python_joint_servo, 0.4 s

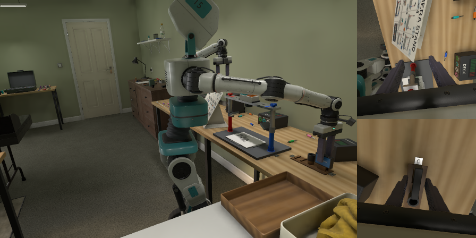R joints 83 29 -108 40 -77 72 -96, 613 -347 50, 0 -1 -100, -96 -28 0, 44. L joints 111 77 -84 109 -77 113 -39, 369 402 336, 0 0 -100, 96 28 1, 63. Torso joints 381. Base. Camera -141 -1212 576, 10 95 -29, 99 -12 -7
right.servo_j([1.452, 0.508, -1.892, 0.702, -1.349, 1.249, -1.681])
right.gripper.move(0.044)
left.servo_j([1.937, 1.350, -1.471, 1.897, -1.341, 1.973, -0.689])
left.gripper.move(0.063)
torso.move(0.381)
base.move(0.000, 0.000, 0.000)

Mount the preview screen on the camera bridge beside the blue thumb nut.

right.servo_j([1.428, 0.495, -1.889, 0.677, -1.350, 1.230, -1.690])
